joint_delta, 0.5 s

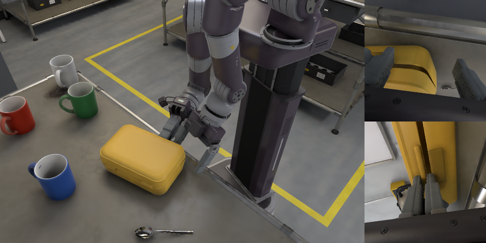R joints -56 84 27 89 24 -100 -81, 376 121 58, 84 53 -16, -14 -7 -99, 8. L joints 3 22 84 89 -2 -47 8, 345 199 42, 53 0 -85, -13 99 -8, 94. Torso joints 908. Camera 627 674 694, -35 -63 -69, -87 49 -1

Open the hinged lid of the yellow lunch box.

R503483503514492502506492 L485522494477540523481500 T498
